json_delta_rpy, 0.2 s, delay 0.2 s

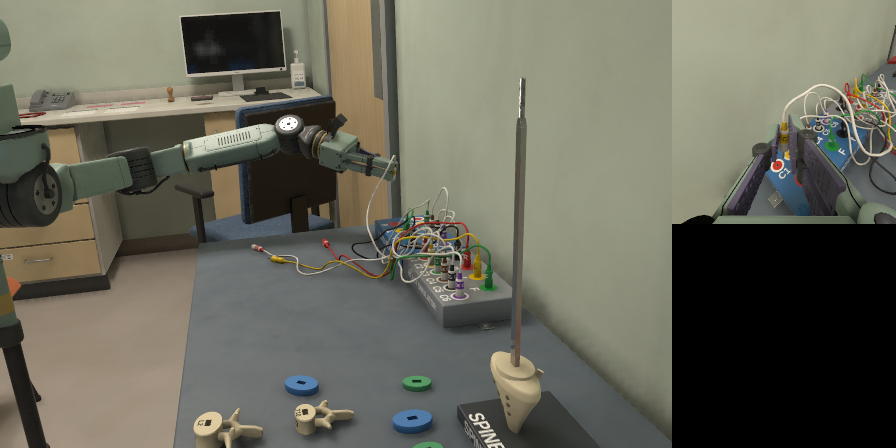R 910 218 925, 78 -56 -27, -62 -76 -22, 11. Base. Camera 608 -1082 1221, 13 94 -30, 99 -16 -6

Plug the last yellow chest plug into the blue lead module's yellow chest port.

{"arm": {"position": {"x": 13.5, "y": -7.8, "z": -11.2}, "rotation": {"roll": -5.4, "pitch": -0.3, "yaw": 6.0}, "grip": 0.00}}
